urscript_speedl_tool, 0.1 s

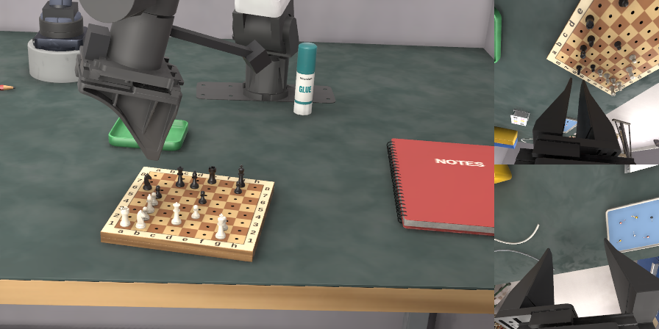R -536 304 769, 1 100 3, 100 -2 0, 75. L -82 363 790, -25 97 -4, 25 3 -97, 14. Camera 423, 2 43 90, 100 -5 0

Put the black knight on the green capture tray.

speedl(in_tool([0.000, 0.000, 0.000, 0.00, 0.00, 0.00]), a=5) # right
rq_move(0) # right
speedl(in_tool([-0.004, -0.001, 0.001, 0.00, 0.00, 0.03]), a=5) # left
rq_move(207) # left
